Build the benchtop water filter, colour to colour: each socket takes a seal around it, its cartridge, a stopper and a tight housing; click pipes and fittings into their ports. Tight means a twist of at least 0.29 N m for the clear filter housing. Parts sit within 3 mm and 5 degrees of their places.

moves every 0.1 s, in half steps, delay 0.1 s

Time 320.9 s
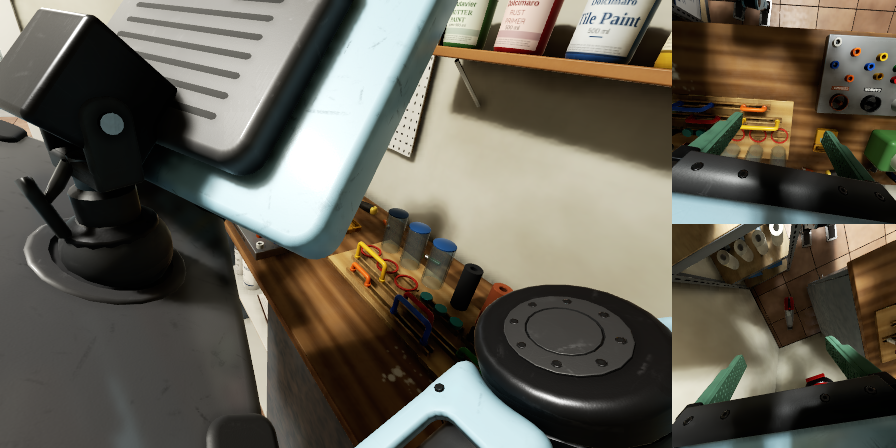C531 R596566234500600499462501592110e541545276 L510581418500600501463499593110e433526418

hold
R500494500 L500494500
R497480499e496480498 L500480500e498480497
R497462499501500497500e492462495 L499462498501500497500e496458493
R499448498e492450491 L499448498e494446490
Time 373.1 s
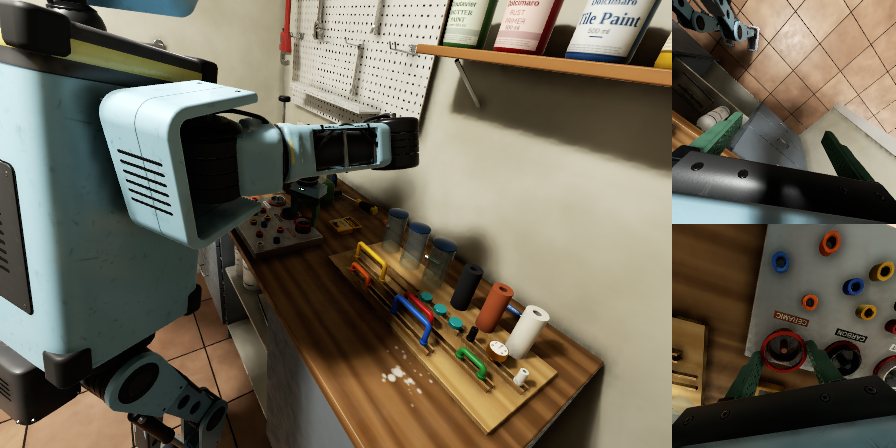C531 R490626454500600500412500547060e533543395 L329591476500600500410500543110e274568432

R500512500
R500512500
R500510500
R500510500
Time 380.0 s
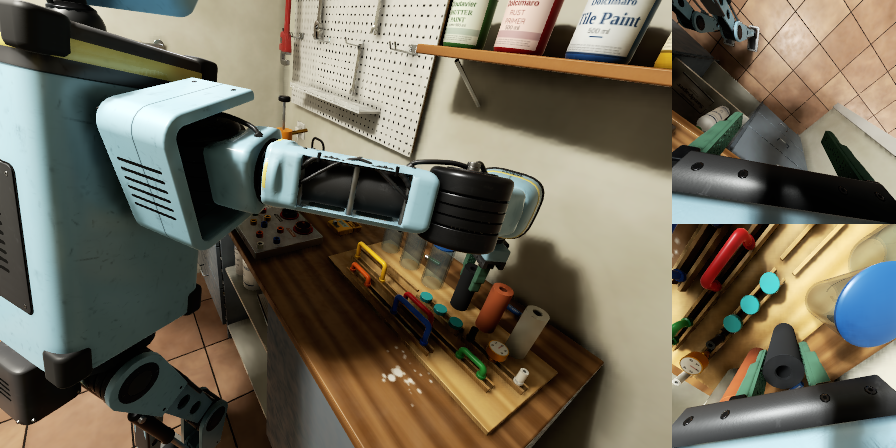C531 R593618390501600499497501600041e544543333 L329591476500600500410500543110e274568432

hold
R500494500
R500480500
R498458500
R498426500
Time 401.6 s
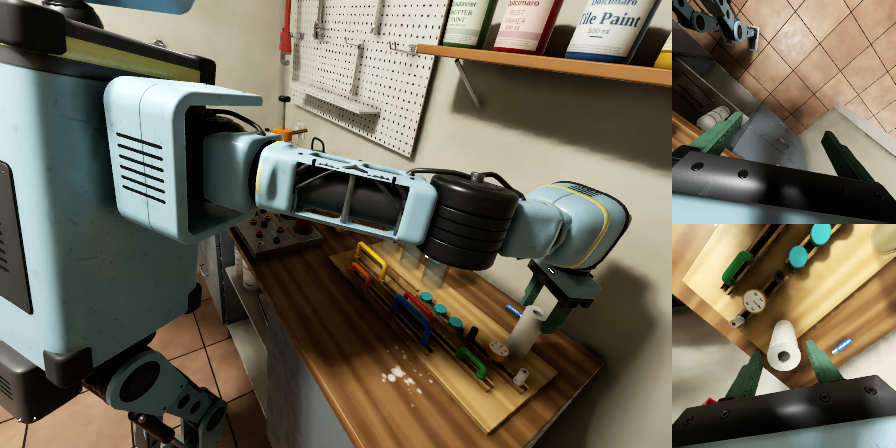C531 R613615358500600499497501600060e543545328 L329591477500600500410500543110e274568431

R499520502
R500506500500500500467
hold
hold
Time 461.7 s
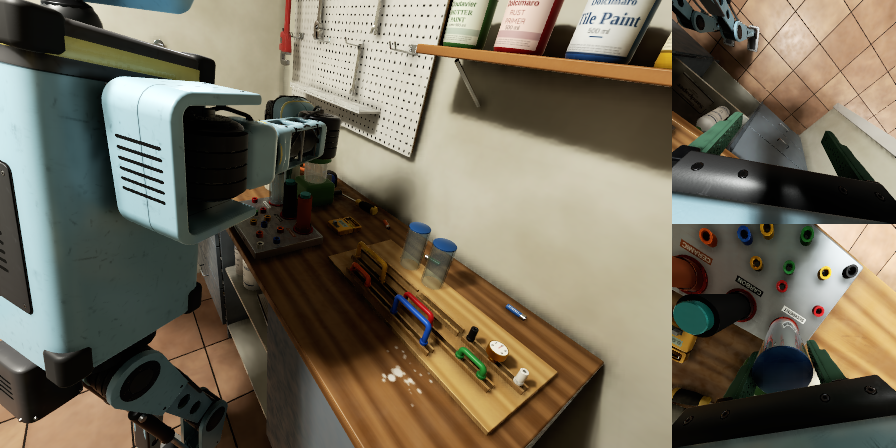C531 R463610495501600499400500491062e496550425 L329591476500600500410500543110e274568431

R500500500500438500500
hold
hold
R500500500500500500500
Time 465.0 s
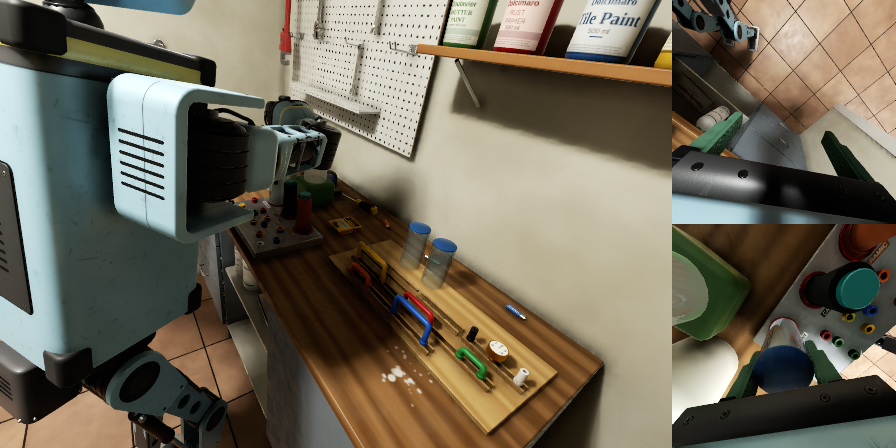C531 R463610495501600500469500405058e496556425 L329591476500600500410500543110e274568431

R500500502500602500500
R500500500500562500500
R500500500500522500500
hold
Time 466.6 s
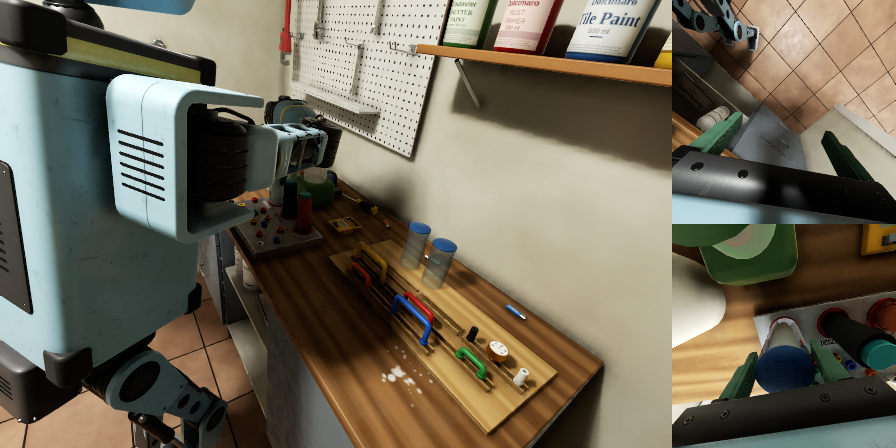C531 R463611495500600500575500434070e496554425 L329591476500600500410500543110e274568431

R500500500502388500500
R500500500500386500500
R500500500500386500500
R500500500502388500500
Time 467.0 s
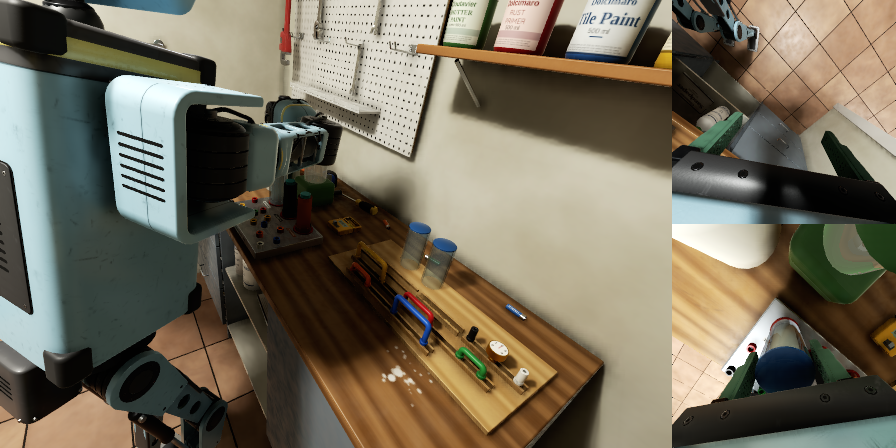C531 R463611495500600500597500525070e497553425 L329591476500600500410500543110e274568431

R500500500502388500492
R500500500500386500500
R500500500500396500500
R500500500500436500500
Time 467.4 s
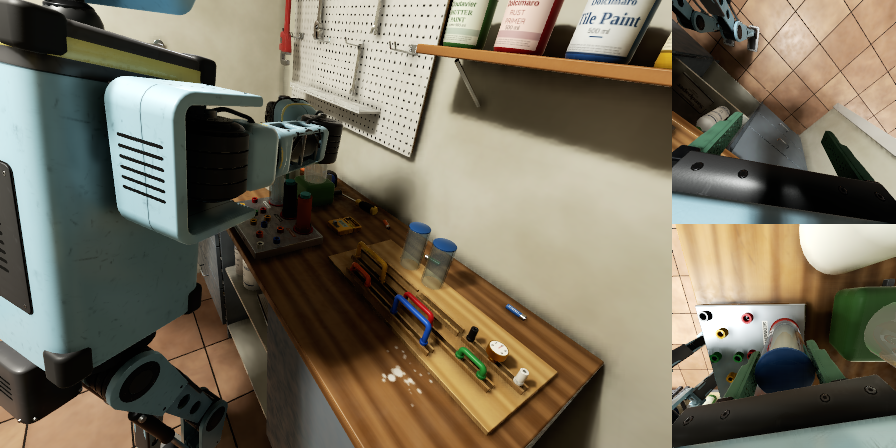C531 R463611495499600500551500586062e497552425 L329591476500600500410500543110e274568431

R500498500500476500500
hold
hold
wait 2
R500502502500540498493
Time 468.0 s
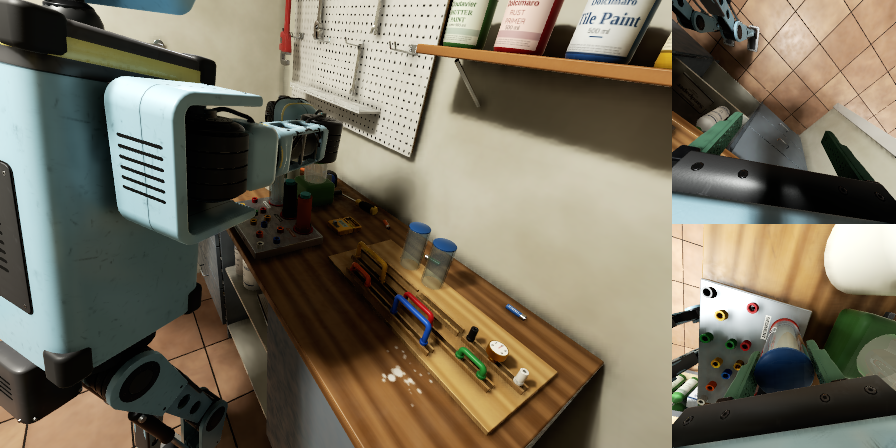C531 R463610495499600500547500588062e497552425 L329591476500600500410500543110e274568431

R500502502500578498500
R500502500500588500500
R500502500500588500500
R500502500500588500495
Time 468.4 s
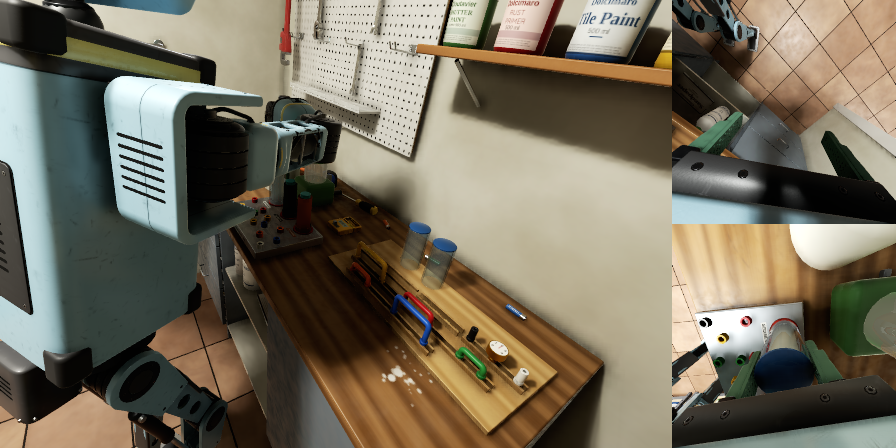C531 R463611495500600500590500544059e496552425 L329591476500600500410500543110e274568431

R500502500500588500500
R500502498500588500500
R498502499500588500500
R498502499500576500500
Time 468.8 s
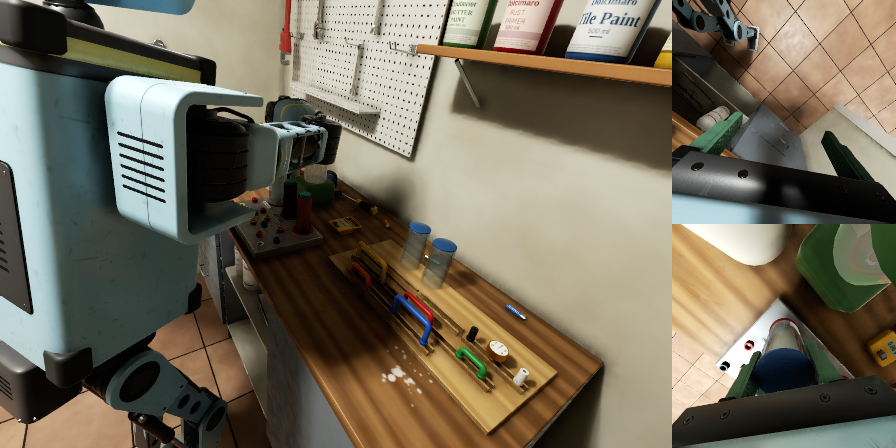C531 R463611495500600500599500486059e496553425 L329591476500600500410500543110e274568431

R498502499500566500500
R498502499500562500500
R496502499500562500500
R496502499500562500500
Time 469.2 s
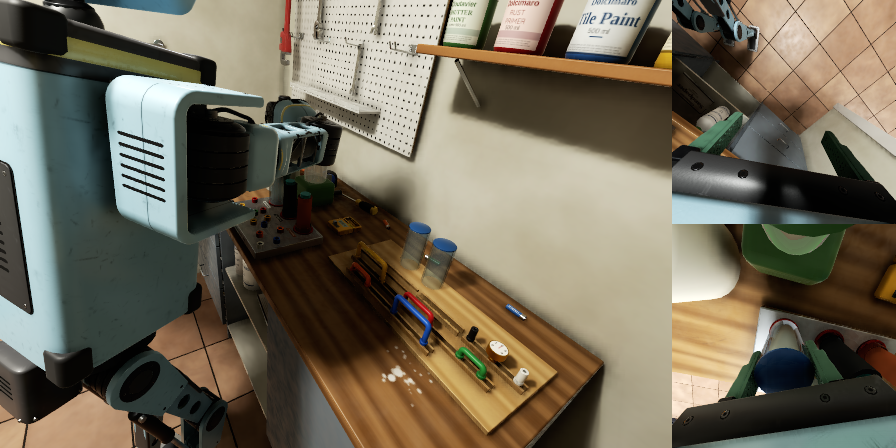C531 R463611495501600500580500440059e496553425 L329591476500600500410500543110e274568431

R496502499500560500500
R496502499500560500500
R496502499500560500500
R494502501500562500500
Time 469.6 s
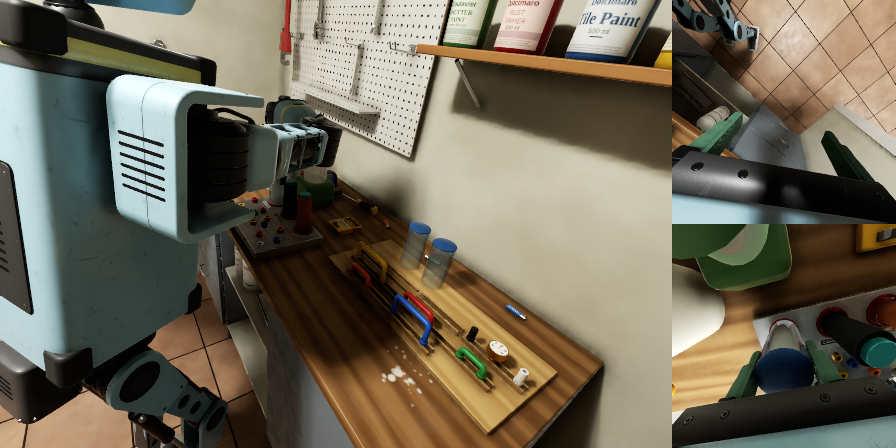C531 R463611495501600500540499409059e496554425 L329591476500600500410500543110e274568431

R500500500500488500500
hold
hold
hold
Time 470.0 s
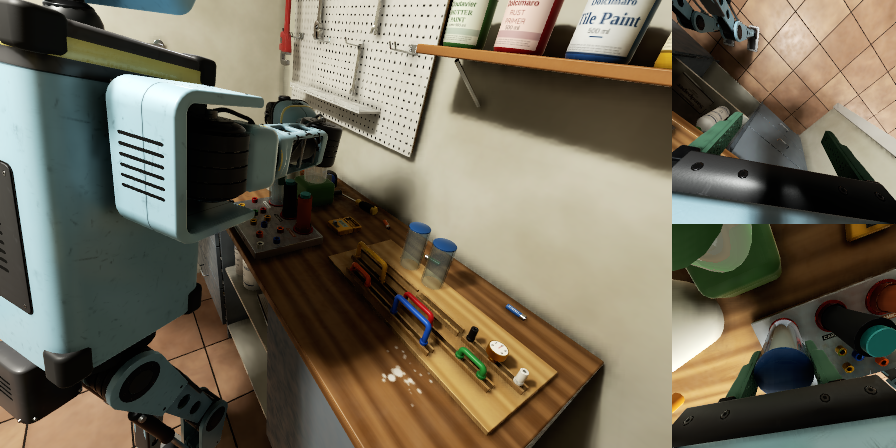C531 R463611495501600500545499411058e496554425 L329591476500600500410500543110e274568431

hold
R500500500500512500500
R500500500500522500500
R500500500500516500500
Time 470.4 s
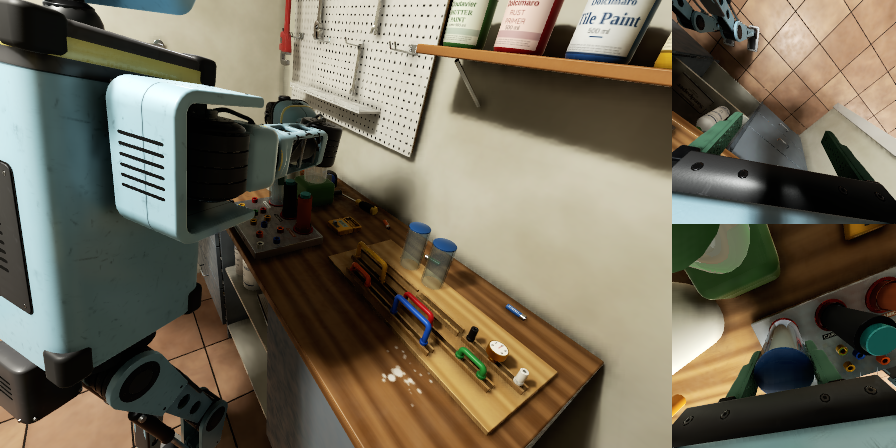C531 R463611495501600500538500407058e496554425 L329591476500600500410500543110e274568431

hold
hold
R500498500500512500500
R500498500500520500500
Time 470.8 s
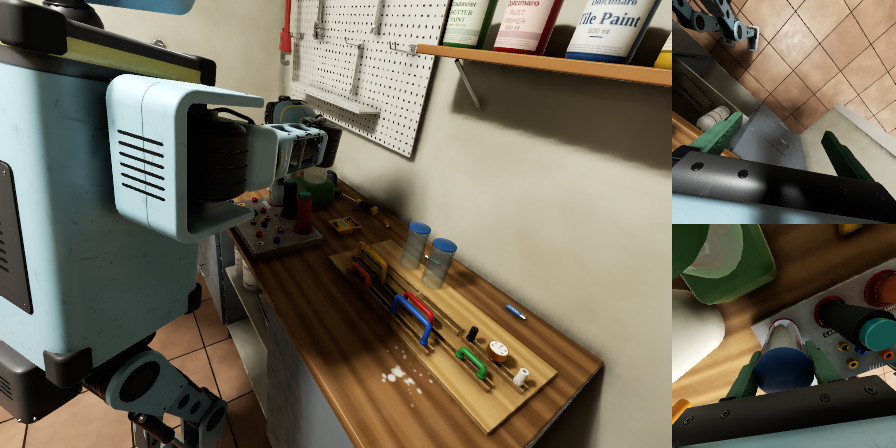C531 R463611494501600500534500406058e496554425 L329591476500600500410500543110e274568431

R500498500500516500500
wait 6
R500496500
hold
hold
R500496500500502500519
R500494500500500500500
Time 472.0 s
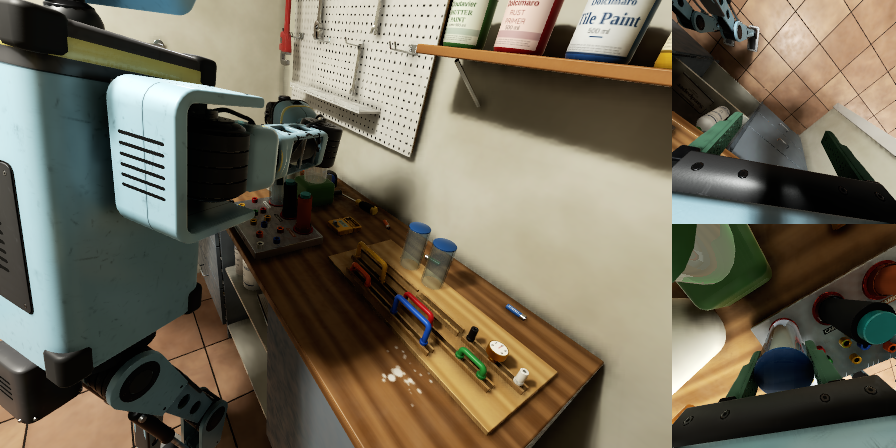C531 R463611494501600500529500404058e496554425 L329591476500600500410500543110e274568431

R500480500
R500466500500500500500
R502444500
R503432497
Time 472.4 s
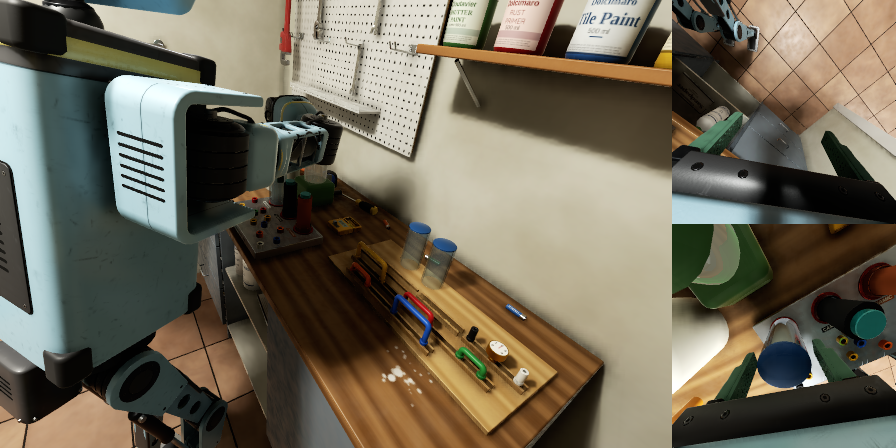C531 R463605495501600500529500404077e497550425 L329591476500600500410500543110e274568431

R509444494500496500500
R519466487500494500500
R539480476498490500500
R557486465500484500500
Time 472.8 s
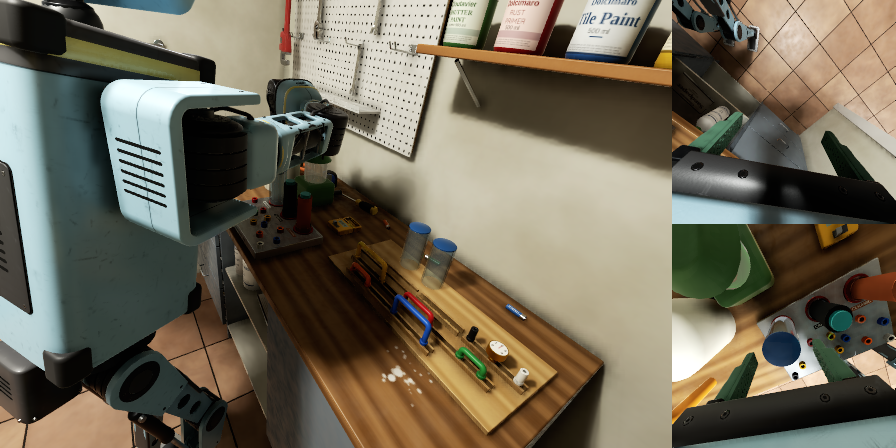C531 R468594492501600500534500406077e502546422 L329591476500600500410500543110e274568431

R578496451500478500500
R598504438500472500500
R606506432500470500500
R606506432500470500500
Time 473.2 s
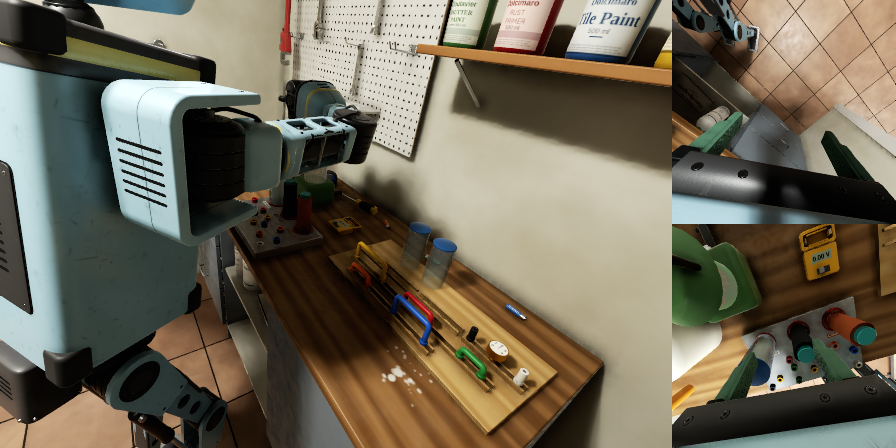C531 R486593481501600501549500413077e521547409 L329591476501600500410500543110e274568431

R605508434498470500500
R605508434498470500500
R607506433500470500500
R607506433500470500500
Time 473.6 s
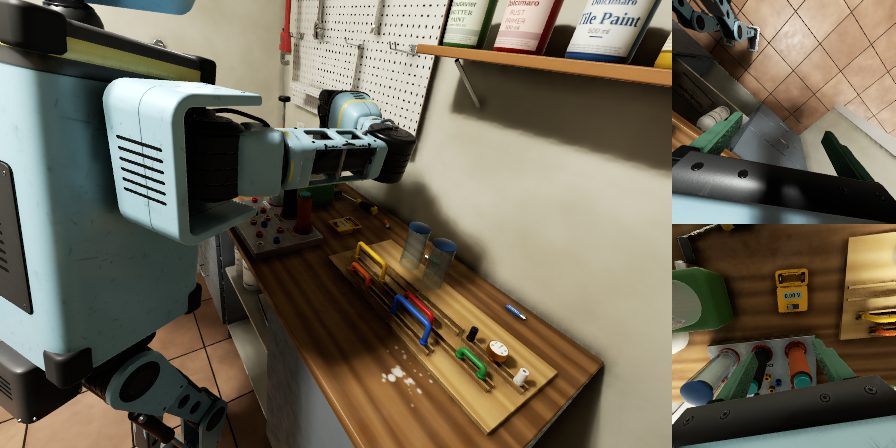C531 R509595466500600501568500427077e535548390 L329591476501600500410500543110e274568431

R605508434498470500500
R605508434498470499500
R607506433500470498500
R607506433500470500500
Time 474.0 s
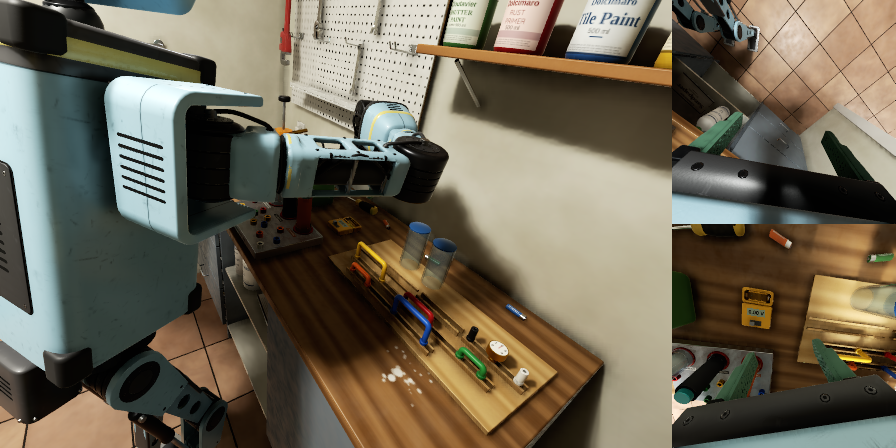C531 R536597449500600500585500447077e543548372 L329591476501600500410500543110e274568431

R606506432500470500500
R605508434500470500500
R602508437500470498500
R592506441500474498500
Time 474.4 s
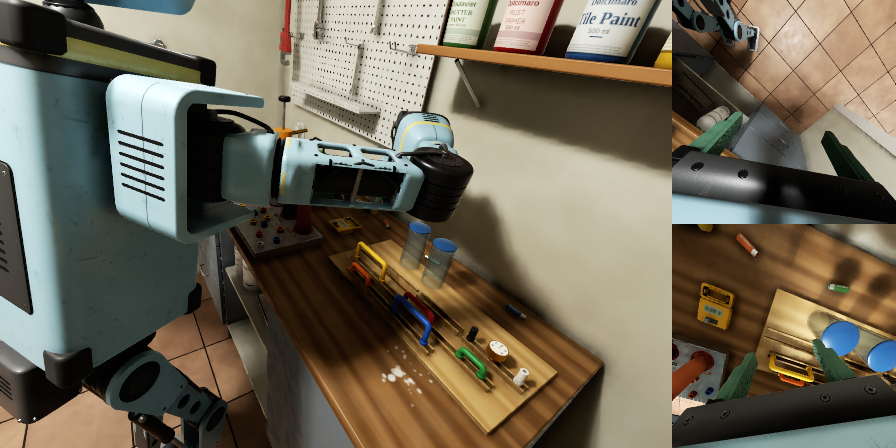C531 R559598435500600500594500467077e545548358 L329591476500600500410500543110e274568431

R569504455500480500500
R543502473500486500500e502492485
R520500489
hold
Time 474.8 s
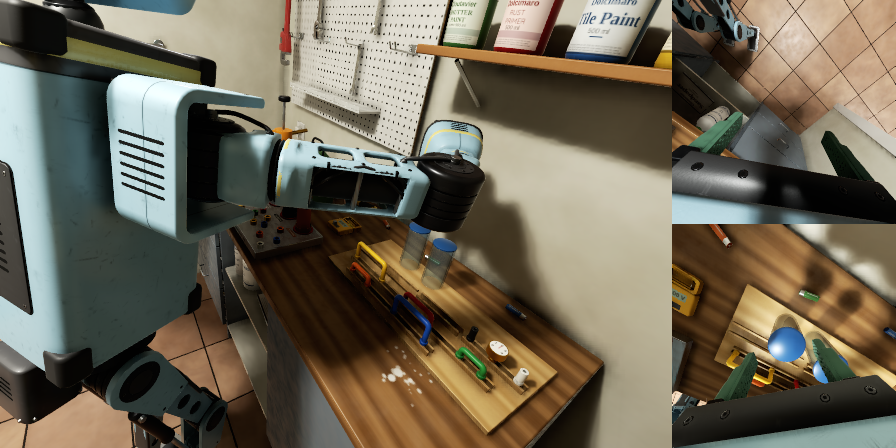C531 R570599428500600500597500477077e546546354 L329591476500600500410500543110e274568431

hold
hold
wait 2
R498502500
R498504500
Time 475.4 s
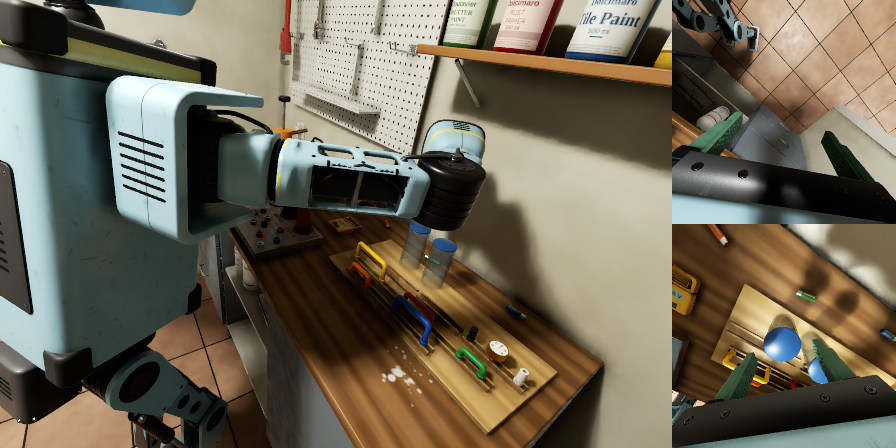C531 R570599428500600500597500477077e546547354 L329591476500600500410500543110e274568431

R500502500
hold
hold
R498516500
R496536499
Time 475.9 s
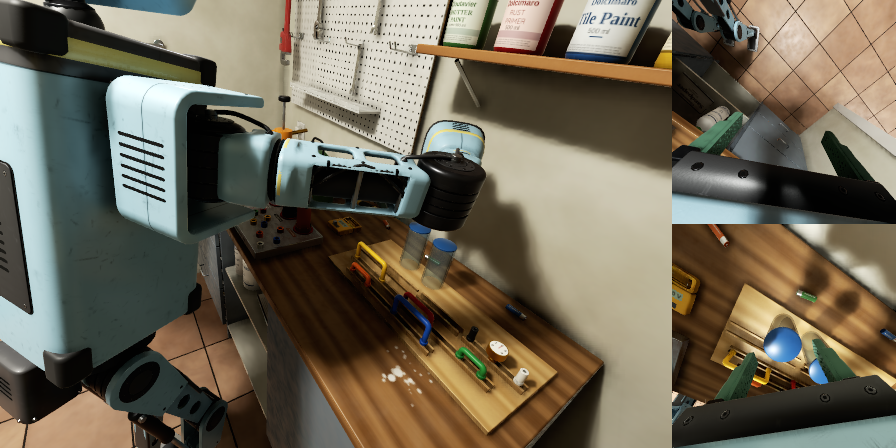C531 R570599428500600500597500477077e546547354 L329591476500600500410500543110e274568431

R498556499
R500566498
R500560500
R500542500
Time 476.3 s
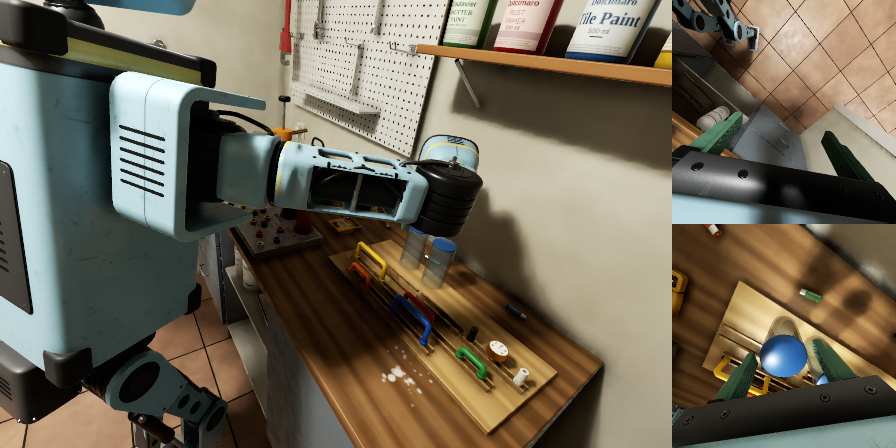C531 R569612427500600500597500477077e545551354 L329591476500600500410500543110e274568431

R500520500
R500506500500500500467
hold
hold
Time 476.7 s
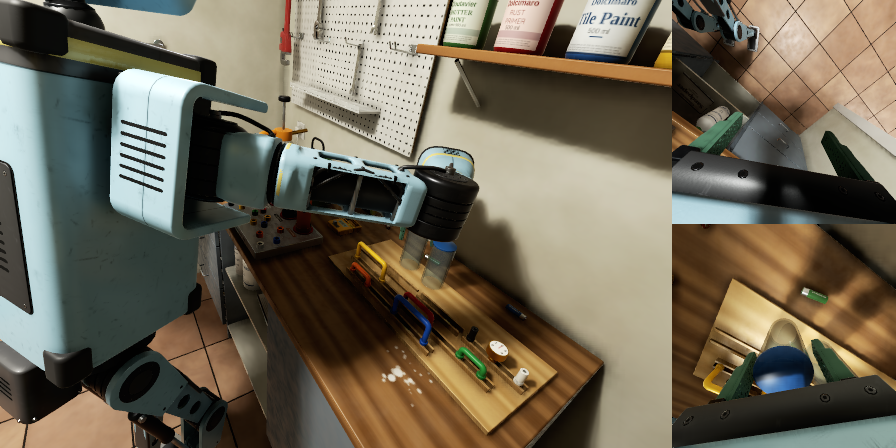C531 R569616428500600500597500478060e545552354 L329591476500600500410500543110e274568431

hold
R500498500
R500484500
R498466500500498500500
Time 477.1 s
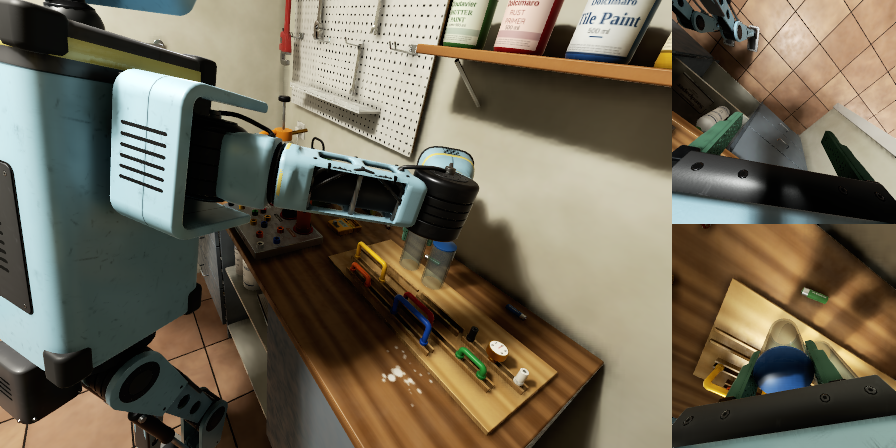C531 R569615428500600500597500478059e545552354 L329591476500600500410500543110e274568431

R491458504500490500500
R480458509500480500500
R461462518500460500500
R443466529500438498500
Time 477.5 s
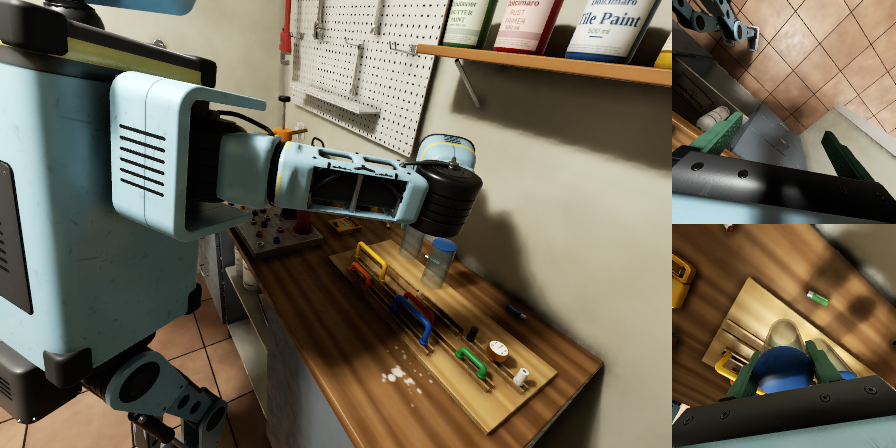C531 R565606430500600500600500495059e546549354 L329591476500600500410500543110e274568431

R429466537500422498500
R422462541498416500500e498486532
R420462541499412502500e495484538
R420464541500410500500
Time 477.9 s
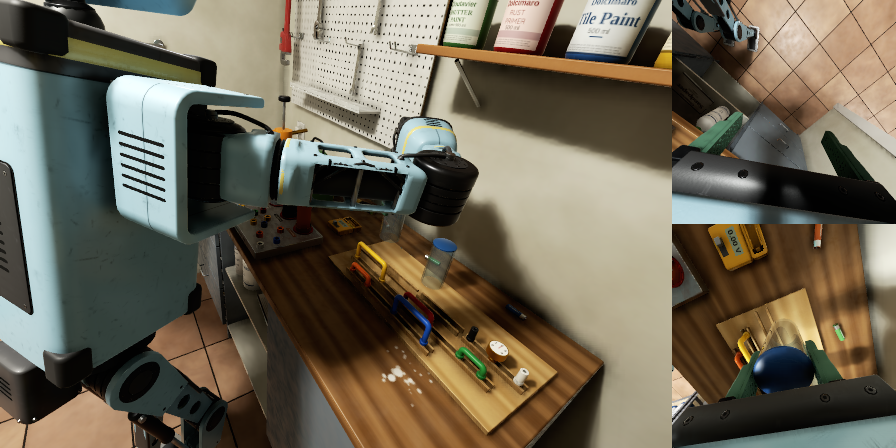C531 R548598438500600500583500555059e545547361 L329591476500600500410500543110e274568431

R418462542500412500500
R418464542500412500500
R420462541500410500500
R418462542500410500500
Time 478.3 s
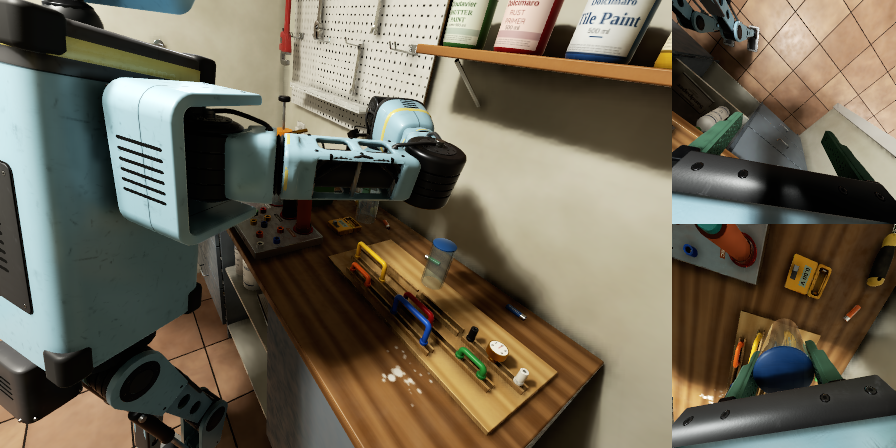C531 R528589449501600500520500598059e543545372 L329591476500600500410500543110e274568431

R418462542500410500500
R417464540498412500500e478480559
R418462542500412500500
R420464541500410500500
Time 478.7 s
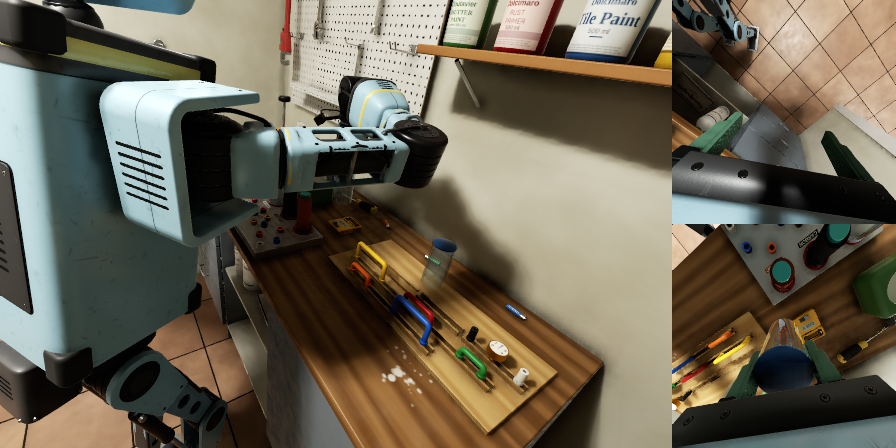C531 R511582457500600500462500592059e538541385 L329591476500600500410500543110e274568431

R420470541500410500500
R420478541500412500500
R420490541500412500500
R420500541500412500500
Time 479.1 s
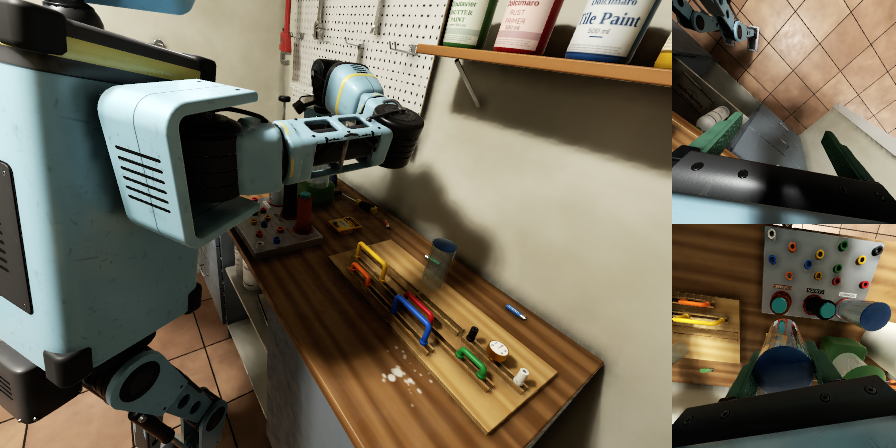C531 R493577466500600500412501547059e529539399 L329591476500600500410500543110e274568431

R423506538500414500500
R428508535500422500500
R447508526500442500500
R467504517500464502500
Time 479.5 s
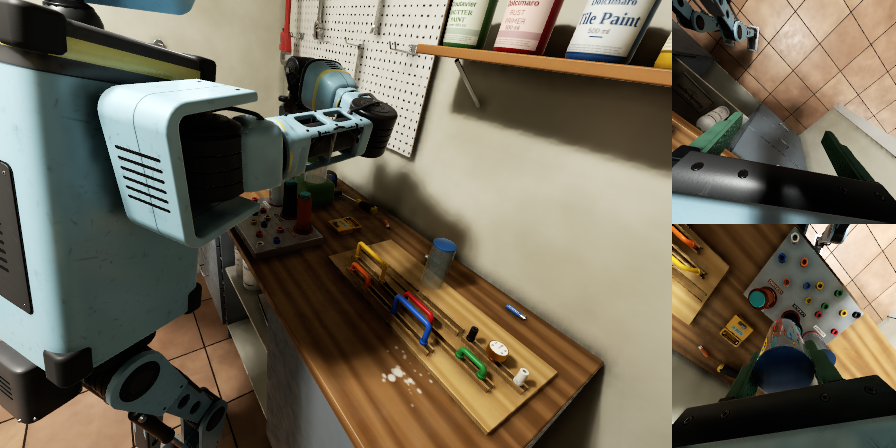C531 R478578473501600499400501491059e520539410 L329591476500600500410500543110e274568431

R487502507500482502500
hold
hold
R500498500
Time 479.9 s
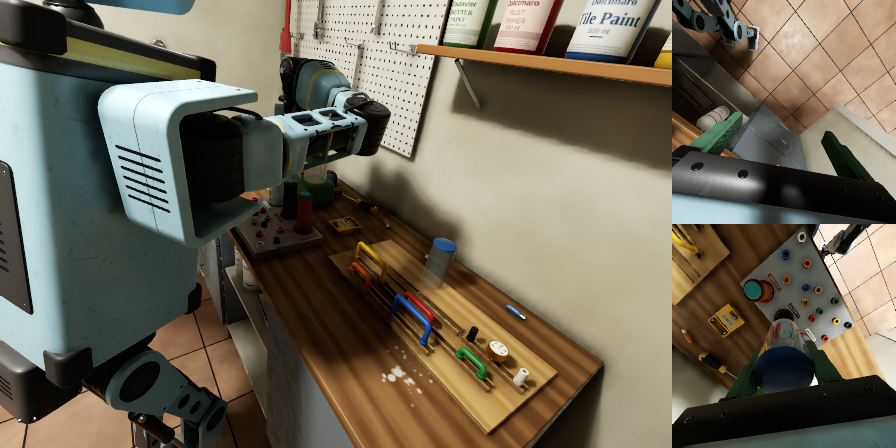C531 R476579474500600500401500483059e518539411 L329591476500600500410500543110e274568431

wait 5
R500508498
R501520498
R501538498
R500552500
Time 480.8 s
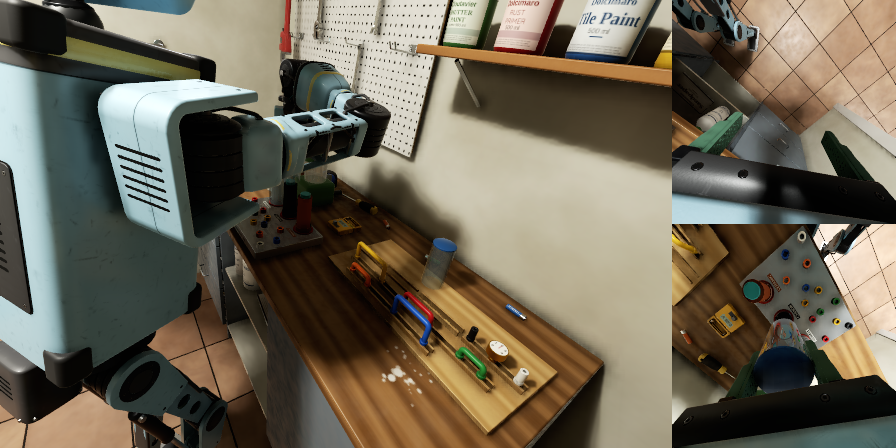C531 R477582474500600500401500484059e519542410 L329591476500600500410500543110e274568431

R500570500
R500580502
R500576500
R500566500
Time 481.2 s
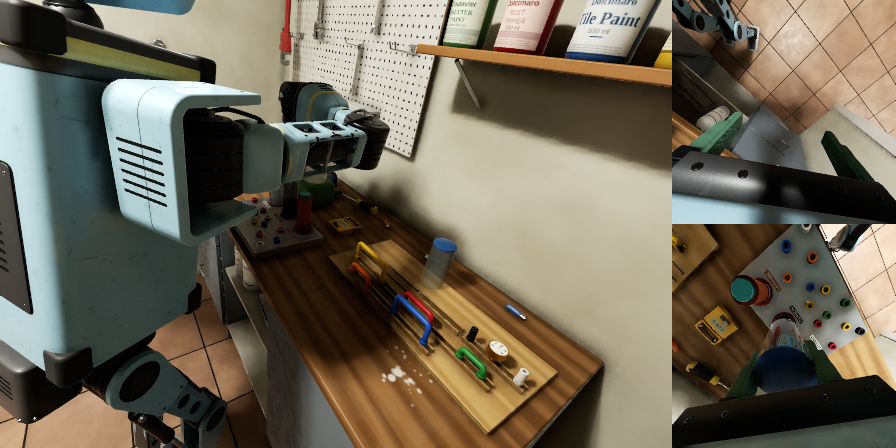C531 R477598474500600499401500483059e519550410 L329591476500600500410500543110e274568431

R500548500
R500534500
R500524500
R500518500500508500505
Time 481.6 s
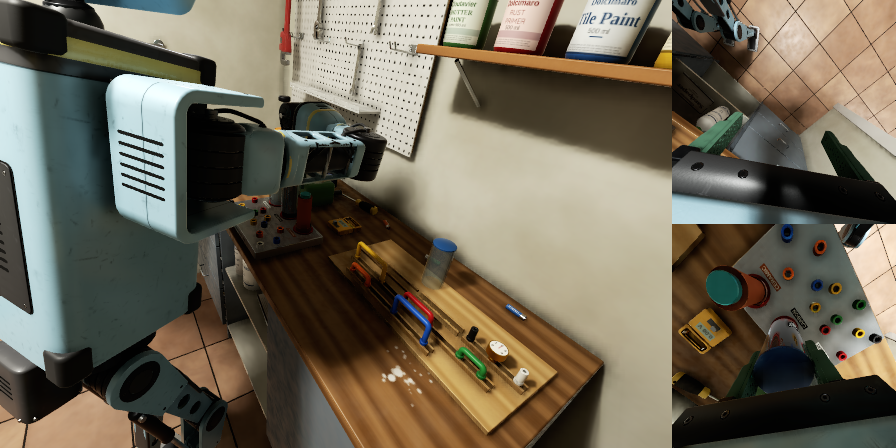C531 R477608474500600500401500483059e519554409 L329591476500600500410500543110e274568431

R500508500500548500500
R501508498500590500500
R501508498500608500500
R501508498500612502500
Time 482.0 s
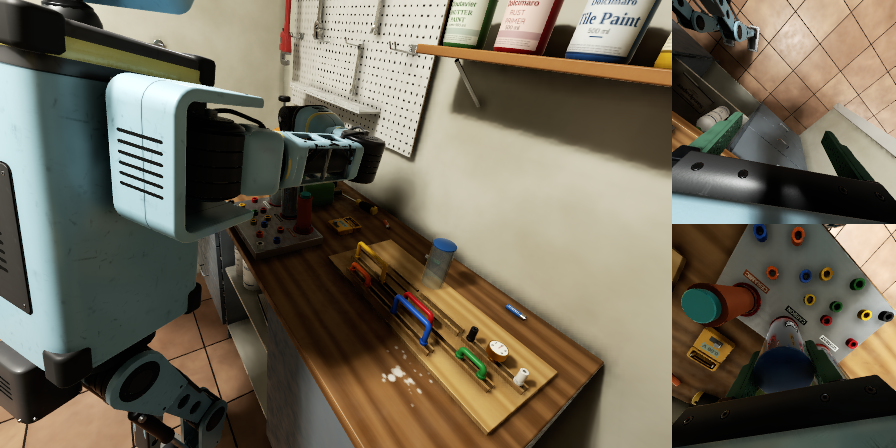C531 R476609474500600500408500538059e519555409 L329591476500600500410500543110e274568431

R501508498500612502500
R501508498500612502500
R502508500500612502500
R502508500500614502500
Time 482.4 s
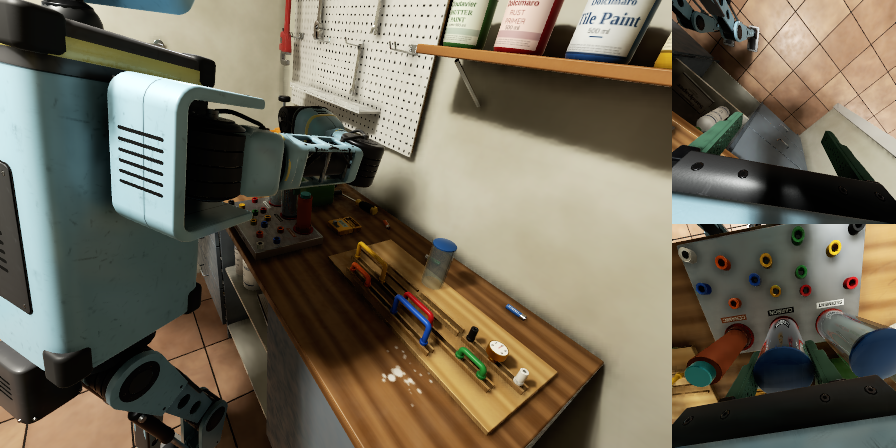C531 R476609474501600500457500590059e518557409 L329591476500600500410500543110e274568431

R502508500502614501500
R502508500502612501500
R502508500502612501500
R502508500502612501500
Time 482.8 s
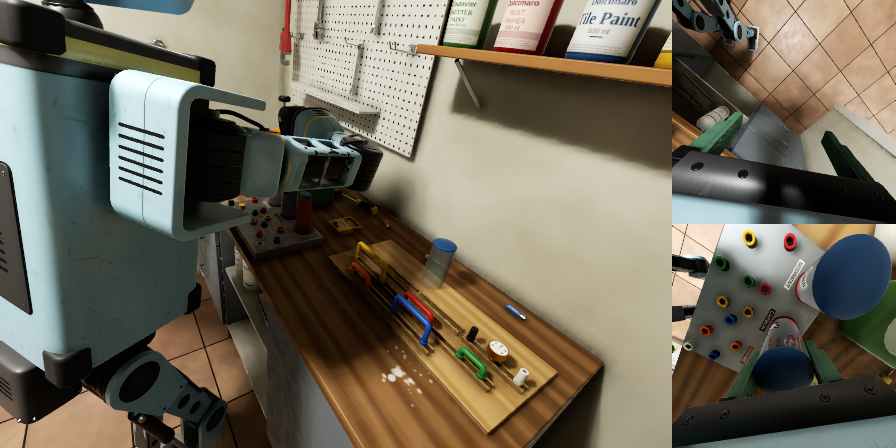C531 R476609474501600499540500592059e518560409 L329591476500600500410500543110e274568431

R502508500502614500500
R502508500502614500500
R502508500502612500500
R502508500502612500500
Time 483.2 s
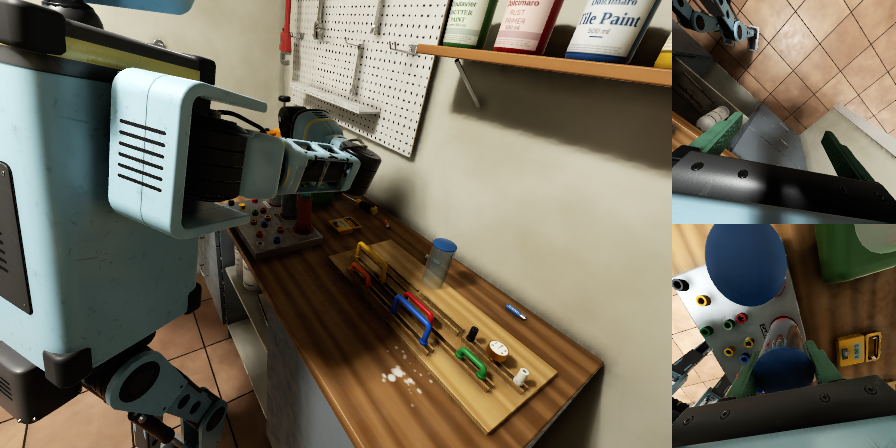C531 R476609474500600499595500530059e517563409 L329591476500600500410500543110e274568431

R502508500502614500500
R504508501502614500500
R504508501502612500500
R504508499501612498500
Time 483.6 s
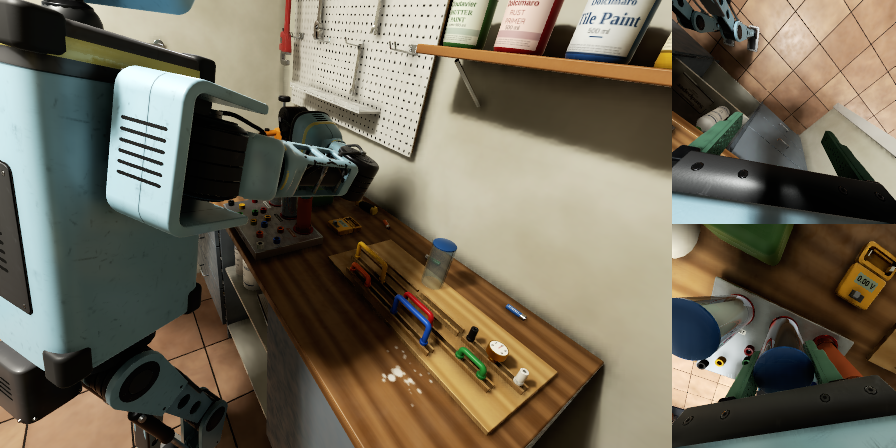C531 R476609474500600499586500448059e516566409 L328591476500600500410500543110e274568431

R504508499501614498500
R504508499501614498500
R504508499501612498500
R504508499500612498500
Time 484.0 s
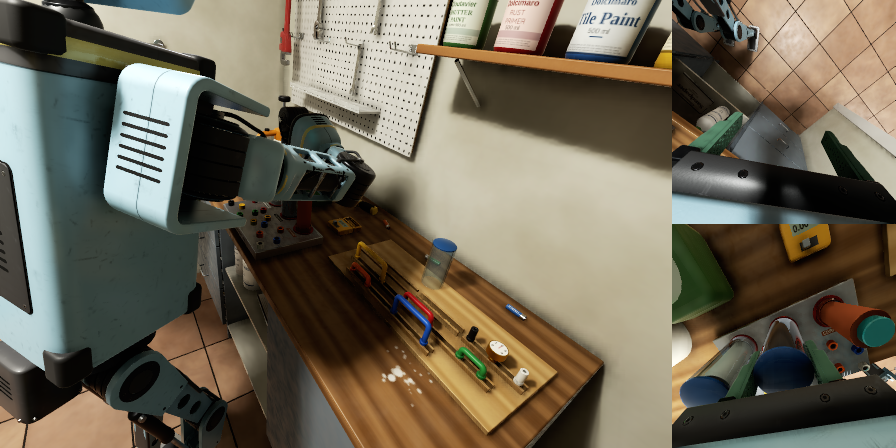C531 R476609474500600500518500402059e514570408 L329591476500600500410500543110e274568431

R506508499500614498500
R506508499500606498500
R506508499500566498500
hold
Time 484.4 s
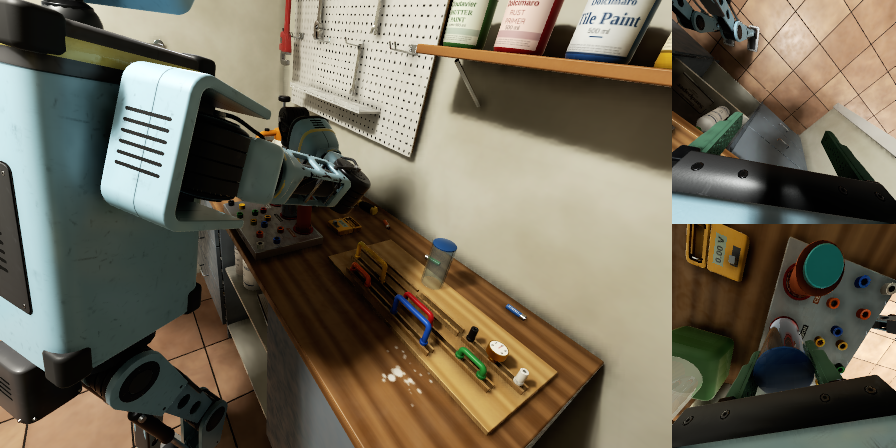C531 R476609474500600500441500419059e512573408 L328591476501600500410500543110e274568431

hold
hold
R504504499500496500511
R502500500500484500500
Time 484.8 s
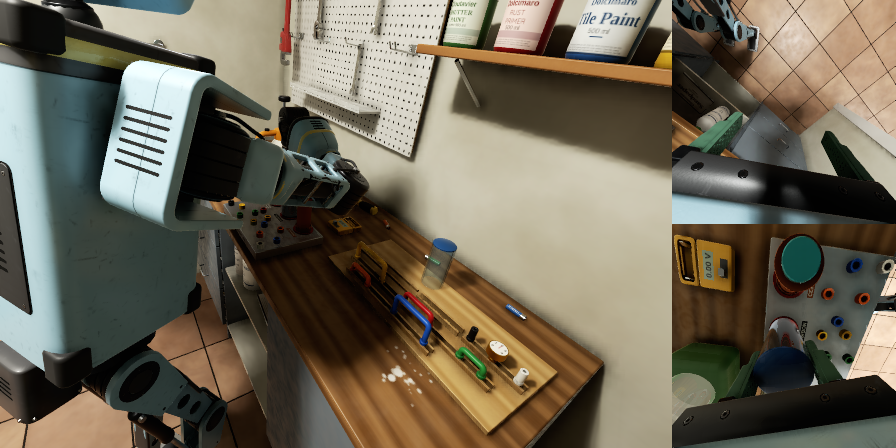C531 R476609474500600500441500419059e512574408 L328591476500600500410500543110e274568431

R500498500500450500500e515472500
R498496500502414500500e521458503
R500498500500396498500
R500502498500388498500
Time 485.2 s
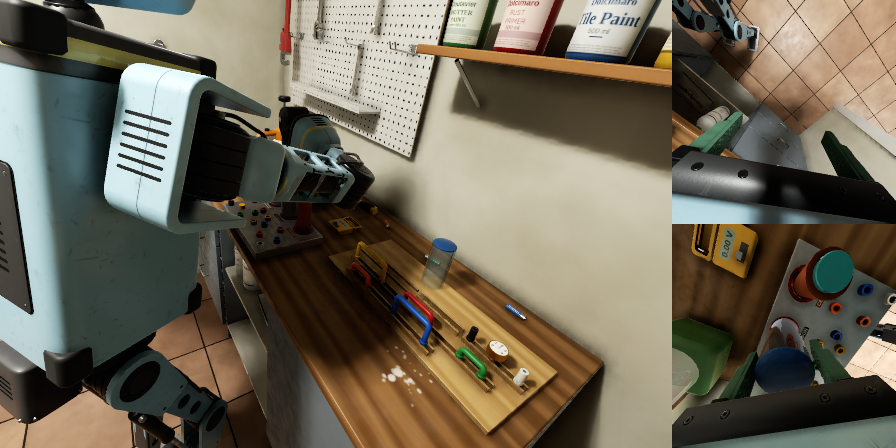C531 R476609474500600500484500401070e515567409 L329591476500600500410500543110e274568431

R500498500500386500500
R500500500500386500500
R500502500500386500500
R500500500500386500500
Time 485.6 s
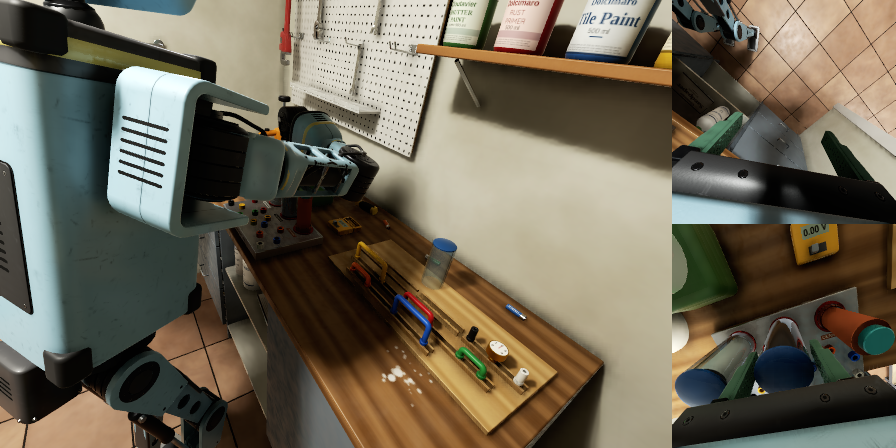C531 R476609474501600500565500424070e517564409 L329591476500600500410500543110e274568431

R500500500500384500500
R500500500498386500500
R500500502500386498500
R500500500500386500500
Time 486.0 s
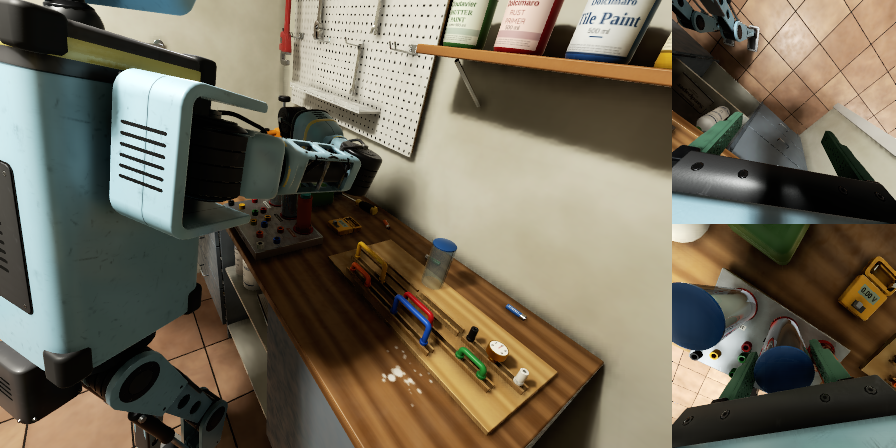C531 R476609474500600500600500501070e518560409 L329591476500600500410500543110e274568431

R500500500500386500500
R500500500500386500500
R500502498500386500500
R500500500500384500500
